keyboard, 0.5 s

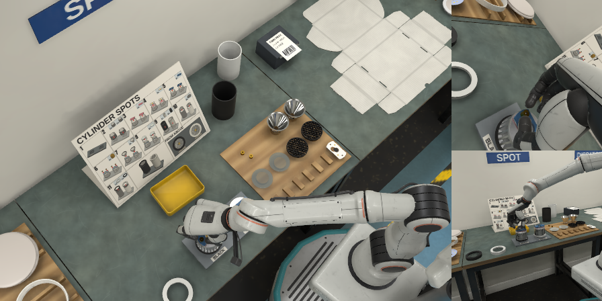R -9 1475 439, 1 100 0, -97 1 25, 7, tips 24 46 154, 25 87 157, 9 62 105, -14 57 93, -30 55 85. Base. Camera 1566, 4 89 45, 100 -4 0

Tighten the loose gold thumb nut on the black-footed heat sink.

> a2 f1 q23 x1
